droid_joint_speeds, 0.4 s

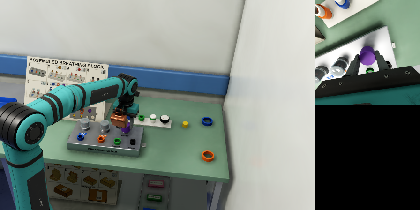R joints 40 -3 111 0 72 166, 488 -354 884, 0 0 -100, -43 -90 0, 43. Base. Camera -713 -251 1845, 80 -17 -57, -16 -98 5

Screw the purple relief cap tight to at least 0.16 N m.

[0.00, -0.01, 0.00, 0.01, -0.02, 0.00, 0.50, 0.000, 0.000, 0.000]
